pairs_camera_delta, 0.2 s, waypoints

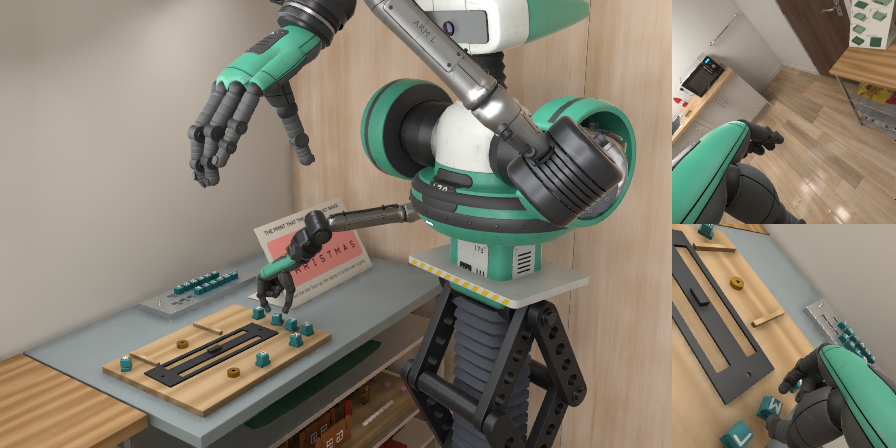R -137 193 1662, 4 96 29, -96 -4 26, 15, tips 15 26 124, 15 68 125, 6 44 74, -10 40 66, -21 39 60. L -82 -63 734, 3 95 30, 84 -19 51, 96, tips 15 12 123, 21 -106 124, 4 -106 125, -13 -107 122, -28 -104 102. Base. Camera 728, -3 -96 -29

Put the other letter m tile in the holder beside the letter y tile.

R: position x=-1 y=+13 z=+3 rotation rx=-0.2 ry=+0.7 rz=+0.4 grip=-1 thumb thumb_x=+0 thumb_y=+1 thumb_z=+0 index index_x=+0 index_y=+0 index_z=+0 middle middle_x=+0 middle_y=+0 middle_z=+0 ring ring_x=+0 ring_y=+0 ring_z=-1 little little_x=+0 little_y=+1 little_z=-1 | L: position x=+0 y=+0 z=+0 rotation rx=-0.2 ry=+0.0 rz=+0.0 | base forward=+0 left=+0 turn_left=+0.0
